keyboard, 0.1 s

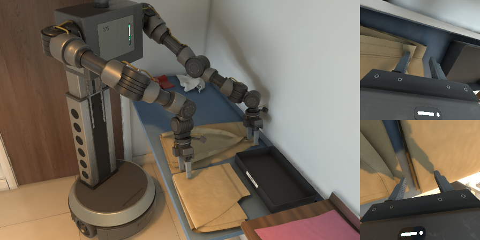R 67 884 934, 11 95 -29, 35 -31 -88, 70. L 407 889 1183, 14 97 -21, 31 -24 -92, 50. Base. Camera 924, 3 56 83, 100 -5 0

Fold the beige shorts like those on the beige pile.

R> r2 s1 L> r2 s2
